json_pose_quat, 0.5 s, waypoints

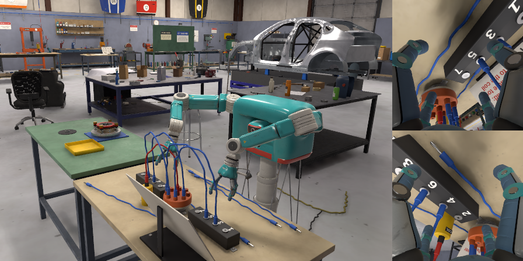R 534 -249 127, 30 5 -95, -7 100 3, 121, tips 0 -67 123, 67 0 123, 0 67 123, -68 0 123. L 536 203 144, 29 -2 -96, 15 99 3, 103, tips 0 58 124, 58 0 123, 0 -58 123, -59 0 123. Base. Camera 1433 1184 803, -58 -76 -28, -80 60 2
{"right": {"position": [0.534, -0.249, 0.127], "rotation": [0.151, -0.034, 0.988, 0.021], "gripper": 0.121, "thumb": [0.000, -0.067, 0.123], "index": [0.067, 0.000, 0.123], "middle": [0.000, 0.067, 0.123], "ring": [-0.068, 0.000, 0.123]}, "left": {"position": [0.536, 0.203, 0.144], "rotation": [0.148, 0.079, 0.986, 0.003], "gripper": 0.103, "thumb": [0.000, 0.058, 0.124], "index": [0.058, 0.000, 0.123], "middle": [0.000, -0.058, 0.123], "ring": [-0.059, 0.000, 0.123]}, "base": [0.000, 0.000, 0.000]}

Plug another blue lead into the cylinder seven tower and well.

{"right": {"position": [0.528, -0.251, 0.124], "rotation": [-0.002, -0.244, 0.958, -0.149]}, "left": {"position": [0.528, 0.303, 0.127], "rotation": [0.003, 0.284, 0.945, 0.162], "thumb": [0.000, 0.057, 0.123], "index": [0.058, 0.000, 0.124], "middle": [0.000, -0.058, 0.124]}}
